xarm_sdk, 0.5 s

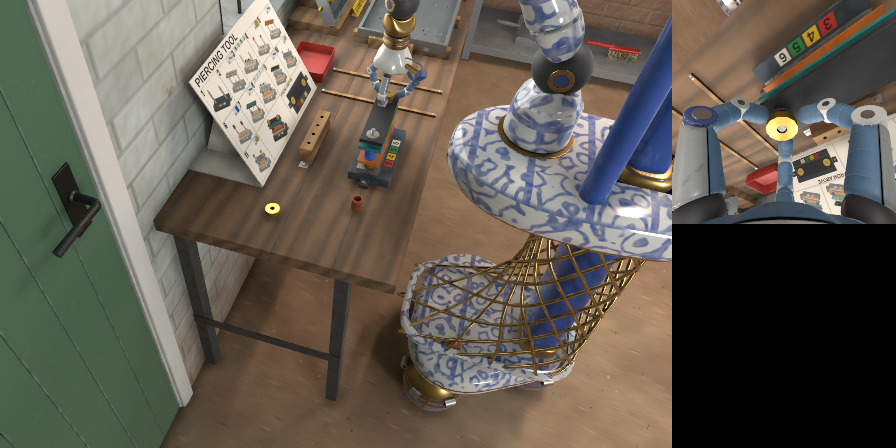R 405 -107 895, 1 1 -100, 90 44 2, 36, tips 0 -27 132, 23 13 131, -21 14 131. Base. Camera 231 1048 1745, 15 -64 -75, -96 -29 5
arm.set_servo_cartesian([404.7, -107.1, 894.7, 179.1, -0.3, 116.2])
arm.set_gripper_position(216)
arm.move_thumb(0.0, -27.1, 131.6)
arm.move_index(22.9, 12.7, 131.2)
arm.move_middle(-20.6, 14.1, 130.7)
base.move(0.0, 0.0, 0.0)

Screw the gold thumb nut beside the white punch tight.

arm.set_servo_cartesian([404.3, -108.1, 895.3, 179.6, 0.3, 178.8])
arm.set_gripper_position(204)
arm.move_thumb(0.0, -26.2, 131.5)
arm.move_index(22.7, 12.7, 131.2)
arm.move_middle(-17.2, 13.2, 130.0)
